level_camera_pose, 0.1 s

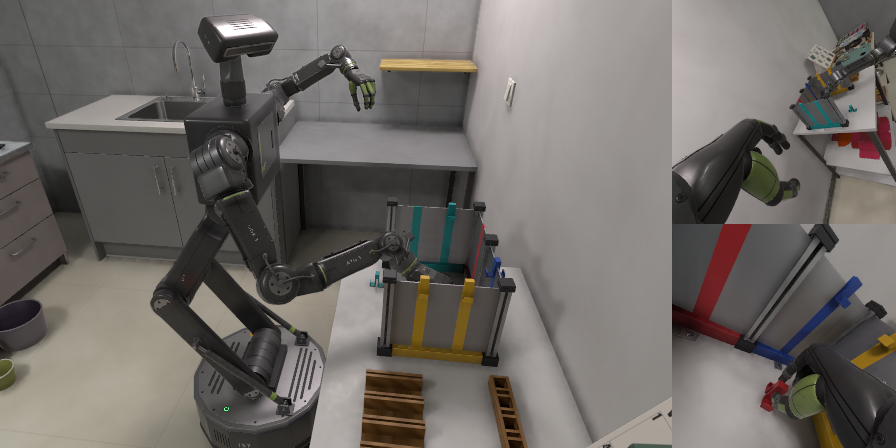R 273 749 852, 24 96 -12, 86 -27 -43, 6, tips 15 31 124, 16 61 126, 6 43 74, -10 40 66, -21 39 60. L 96 406 1540, 19 94 -29, -52 35 78, 44, tips 15 -17 124, 23 -76 125, 6 -76 125, -10 -40 66, -21 -39 60. Base. Camera 793, 0 50 87, 100 0 0
R568687463524596488586473457006t500500500i500500500m500500500r500500500l500500500 L524602635519594471448535578044t500500500i500500500m500500500r500500500l500500500 B500500500

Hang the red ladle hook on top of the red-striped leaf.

R568687463525596488586473456000t500505500i501493500 L524602635519594471448535578045
